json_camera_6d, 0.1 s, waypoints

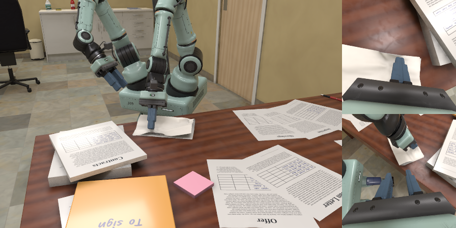R -197 -112 1133, 64 77 3, -39 36 -85, 35. L -71 43 1045, -8 98 -15, -98 -6 17, 0. Camera 472, 0 -92 -39
{"right": {"position": [-0.197, -0.112, 1.133], "rotation": [0.659, -0.532, -0.532, -0.392, 0.360, -0.847], "gripper": 0.035}, "left": {"position": [-0.071, 0.043, 1.045], "rotation": [-0.155, -0.165, -0.974, -0.984, -0.057, 0.166], "gripper": 0.000}}

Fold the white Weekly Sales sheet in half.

{"right": {"position": [-0.196, -0.111, 1.132], "rotation": [0.660, -0.531, -0.531, -0.389, 0.363, -0.847], "gripper": 0.034}, "left": {"position": [-0.073, 0.052, 1.045], "rotation": [-0.156, -0.165, -0.974, -0.984, -0.062, 0.168], "gripper": 0.000}}
